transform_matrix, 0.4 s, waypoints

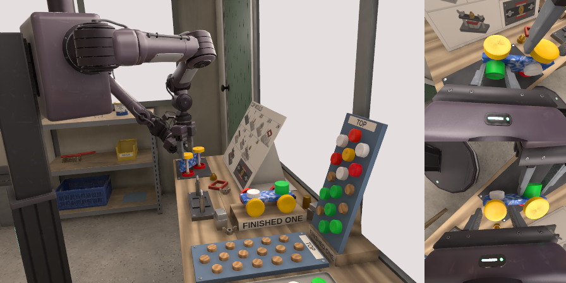R 450 56 97, 0 -1 -100, 88 47 0, 60. L 517 128 49, 36 -73 -57, -90 -44 0, 41. Base. Camera -162 -1026 474, 55 80 -26, 82 -58 -5
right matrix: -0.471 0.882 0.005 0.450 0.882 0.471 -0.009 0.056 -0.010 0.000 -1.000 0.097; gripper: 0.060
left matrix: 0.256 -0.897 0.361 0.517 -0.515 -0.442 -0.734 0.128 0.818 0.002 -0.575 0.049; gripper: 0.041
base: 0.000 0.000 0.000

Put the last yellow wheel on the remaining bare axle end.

right matrix: -0.471 0.882 -0.003 0.450 0.882 0.471 -0.004 0.055 -0.002 -0.005 -1.000 0.111
left matrix: 0.256 -0.897 0.361 0.517 -0.513 -0.442 -0.735 0.128 0.819 0.003 -0.574 0.049; gripper: 0.031
